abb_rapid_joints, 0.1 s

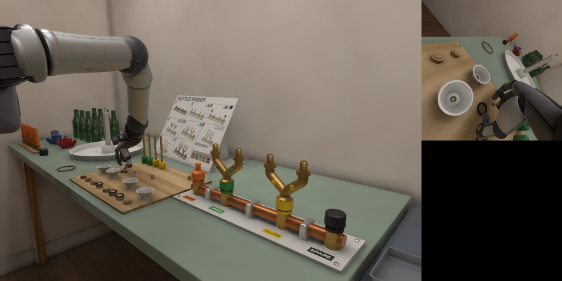R joints 99 -2 42 76 -12 -20 -71, 457 155 18, 0 0 -100, 0 100 0, 20, tips 14 16 90, 14 62 92, 5 36 62, -8 34 55. Torso joints 760. Base. Camera -16 -775 318, 69 70 -20, 71 -71 -1
MoveAbsJ [98.7,-2.3,41.5,76.2,-12.3,-19.8,-70.7], vmax, fine, tool0;
g_MoveTo 20.2;
Set_thumb [13.6,16.3,90.3];
Set_index [13.6,61.8,91.6];
Set_middle [5.4,36.4,62.3];
Set_ring [-8.4,33.9,55.2];
Set_torso [760.4];
Set_base [0.0,0.0,0.0];

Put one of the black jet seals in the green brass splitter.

MoveAbsJ [96.0,-2.7,41.4,74.1,-12.8,-19.5,-71.7], vmax, fine, tool0;
g_MoveTo 20.4;
Set_index [13.5,61.7,91.6];
Set_middle [5.4,36.4,62.4];
Set_ring [-8.4,33.9,54.5];
Set_base [0.1,0.0,0.0];
